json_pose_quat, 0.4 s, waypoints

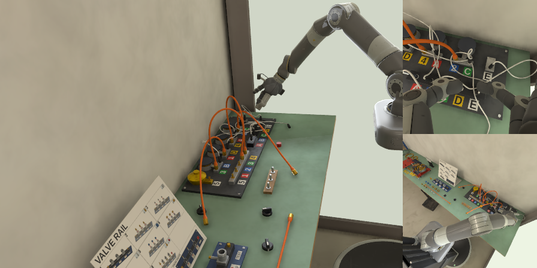R 711 -370 147, 63 11 -77, 17 -99 0, 24, tips 0 -25 158, 30 125 157, 0 22 160, -30 123 159. Base. Camera 277 1547 1019, 33 -83 -46, -94 -31 -12
{"arm": {"position": [0.711, -0.370, 0.147], "rotation": [0.030, -0.938, -0.078, -0.337], "gripper": 0.024, "thumb": [0.000, -0.025, 0.158], "index": [0.030, 0.125, 0.157], "middle": [0.000, 0.022, 0.160], "ring": [-0.030, 0.123, 0.159]}, "base": [0.000, 0.000, 0.000]}

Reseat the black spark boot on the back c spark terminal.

{"arm": {"position": [0.760, -0.360, 0.093], "rotation": [0.027, -0.948, -0.080, -0.306], "gripper": 0.022, "thumb": [0.000, -0.024, 0.158], "ring": [-0.030, 0.126, 0.156]}}
